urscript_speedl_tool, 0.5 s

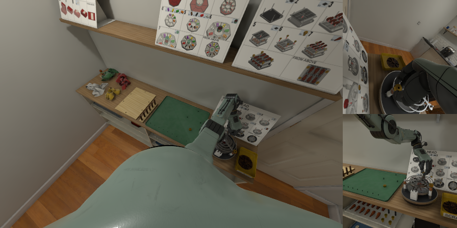R 454 796 392, 0 100 0, 31 0 -95, 16, tips 19 37 148, 32 72 150, 7 72 149, -14 52 67. Base. Camera 1807, 0 83 56, 100 0 0

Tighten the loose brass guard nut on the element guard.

speedl(in_tool([0.000, 0.000, 0.000, 0.00, 0.00, -0.61]), a=5)
rq_move(210)
set_thumb([-0.004, -0.017, 0.003])
set_index([0.001, 0.011, 0.003])
set_middle([0.002, 0.009, 0.002])
set_ring([0.000, -0.002, 0.002])
set_base([0.000, 0.000, 0.000])
